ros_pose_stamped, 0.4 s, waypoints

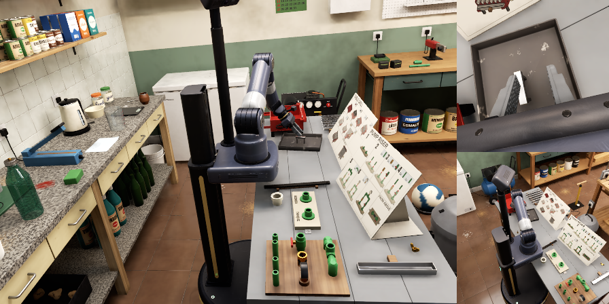R 299 477 84, 63 -14 -77, -20 -98 2, 40. Base. Camera 191 -1397 914, -15 88 -44, 99 12 -10
pose: {position: {x: 0.2987, y: 0.4766, z: 0.0843}, orientation: {x: 0.935, y: -0.089, z: 0.340, w: 0.044}}
gripper: {position: 0.0405}
base: {forward: 0.0000, left: 0.0000, turn_left: 0.000}

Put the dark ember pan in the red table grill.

pose: {position: {x: 0.2974, y: 0.4822, z: 0.0848}, orientation: {x: 0.935, y: -0.088, z: 0.340, w: 0.043}}
base: {forward: 0.0001, left: -0.0002, turn_left: 0.000}
